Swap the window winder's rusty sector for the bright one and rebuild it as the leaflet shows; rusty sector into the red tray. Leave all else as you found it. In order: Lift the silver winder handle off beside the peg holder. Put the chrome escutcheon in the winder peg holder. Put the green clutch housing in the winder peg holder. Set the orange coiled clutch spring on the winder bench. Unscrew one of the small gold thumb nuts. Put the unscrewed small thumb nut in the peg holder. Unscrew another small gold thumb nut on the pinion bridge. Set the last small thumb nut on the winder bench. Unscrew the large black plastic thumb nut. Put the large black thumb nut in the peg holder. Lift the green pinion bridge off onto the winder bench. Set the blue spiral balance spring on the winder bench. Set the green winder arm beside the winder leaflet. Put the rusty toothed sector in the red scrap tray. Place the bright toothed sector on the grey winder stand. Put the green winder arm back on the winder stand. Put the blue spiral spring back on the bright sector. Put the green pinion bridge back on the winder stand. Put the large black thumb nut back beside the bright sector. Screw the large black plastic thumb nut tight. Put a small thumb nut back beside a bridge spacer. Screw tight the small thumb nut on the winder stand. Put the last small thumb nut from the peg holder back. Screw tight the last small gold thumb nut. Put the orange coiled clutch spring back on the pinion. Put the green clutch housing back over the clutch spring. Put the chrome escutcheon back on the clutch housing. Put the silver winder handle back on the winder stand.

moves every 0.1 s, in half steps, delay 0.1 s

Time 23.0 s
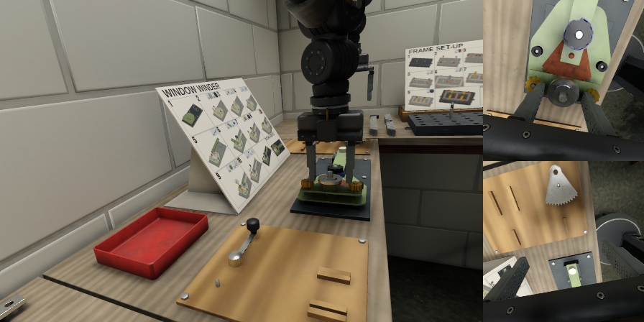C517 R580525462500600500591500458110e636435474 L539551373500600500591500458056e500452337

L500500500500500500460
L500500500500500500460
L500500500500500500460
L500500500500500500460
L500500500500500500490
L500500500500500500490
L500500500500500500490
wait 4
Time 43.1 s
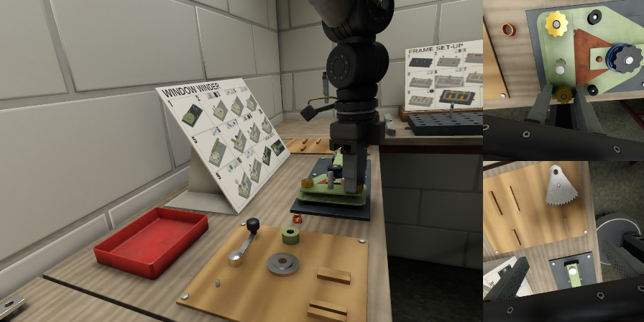C517 R580525462500600500591500458110e636435474 L549554369500600500568500573034e509444345

hold
L500500500
hold
L498500500500500500466
hold
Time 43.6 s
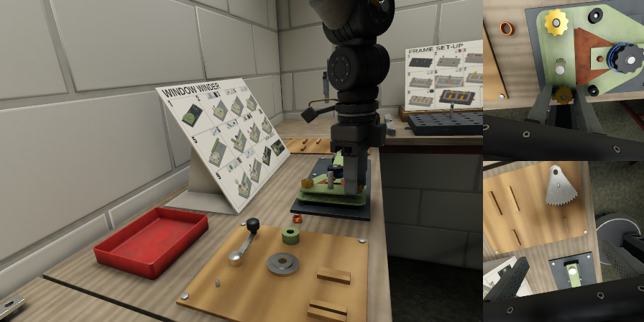C517 R580525462500600500591500458110e636435474 L549555369500600500568500573034e509445345

hold
hold
hold
hold
L500500498500454500500
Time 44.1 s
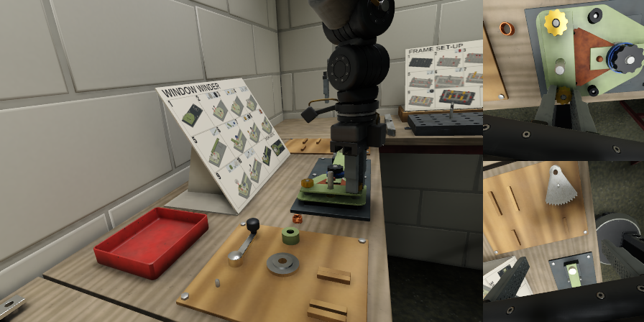C517 R580525462500600500591500458110e636435474 L549555369500600500568500573022e509445345

L500500498500406500500
L500500498500382500500e498506500
L500500498500382500500
L500500498500384500500
L500500498498382500500
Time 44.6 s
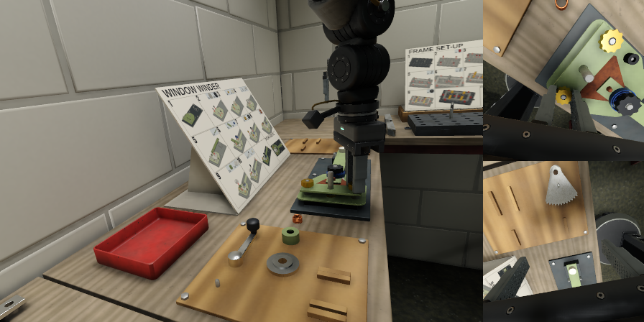C517 R580525462500600500591500458110e636435474 L549555369500600500491500600022e508446345

L500500498498382500500e496506499
L500500498500382500500
L500500498500382500500
L500500498498382500500
L500500498498384500500e495506497
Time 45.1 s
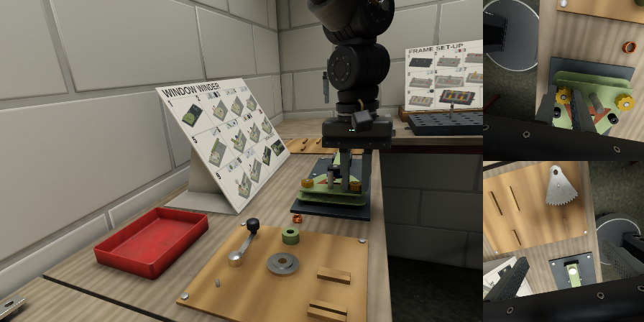C517 R580525462500600500591500458110e636435474 L549555369500600500409500541022e506449344

L500500498500382500500
L500500498500380500500
L500500498500382500500
L500500498500382500500e498506500
L500500498500382500500
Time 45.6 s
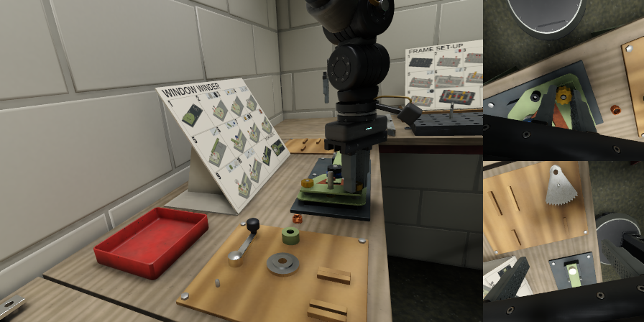C517 R580525462500600500591500458110e636435474 L549555369500600500419500442022e505451343

L500500498500380500500
L500500498500380500500
L500500498500382500500e500506500
L500500498500382500500
L500500498500382500500
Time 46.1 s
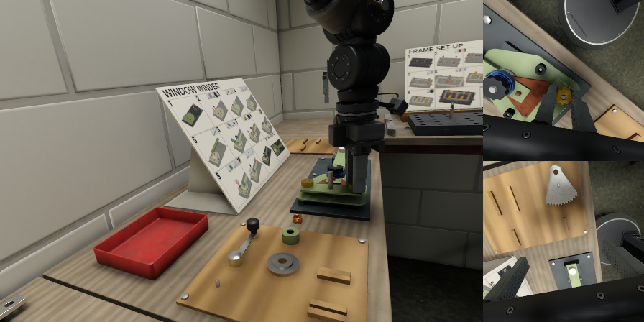C517 R580525462500600500591500458110e636435474 L549554369500600500510500401022e504453343

L500500500500380500500
L500500500500382500500e498506500
L500500500500382500500
L500500500500382500500
L500500500500388500500e500506500
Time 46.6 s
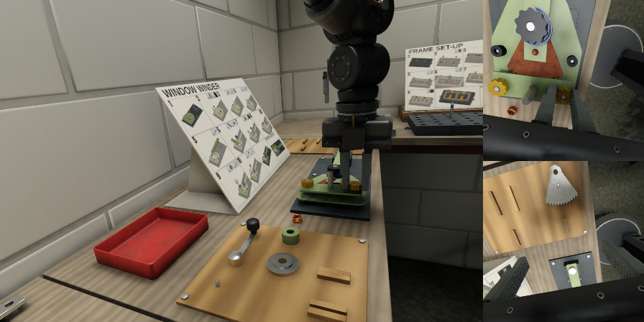C517 R580525462500600500591500458110e636435474 L549554369500600500591500460022e503455342

L500500500500428500500
L500500498500472500500
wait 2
L500500500500500500500
L500500500500500500510
hold
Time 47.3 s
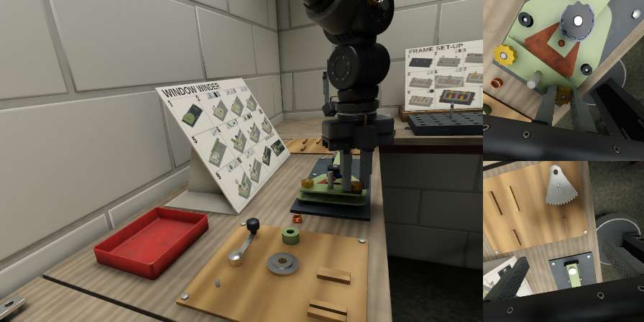C517 R580525462500600500591500458110e636435474 L549554369500600500600500501022e503456342

hold
hold
L500500498500524500500
L500500498500570500500
L500498500500604500500
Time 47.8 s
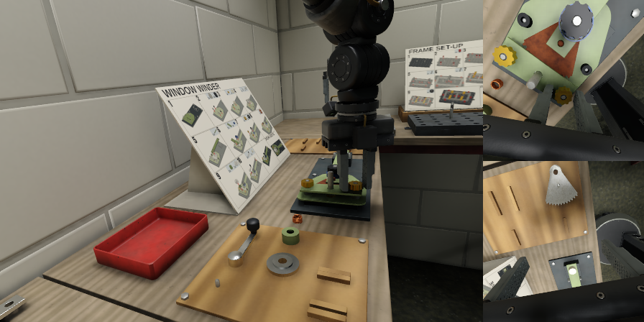C517 R580525462500600500591500458110e636435474 L549555369500600500600500495032e503456342

L500498500500614500500e505488503
L500500500500618500500
L500500500500618500500
L500500500500618500500e505492503
L500500500500616500500
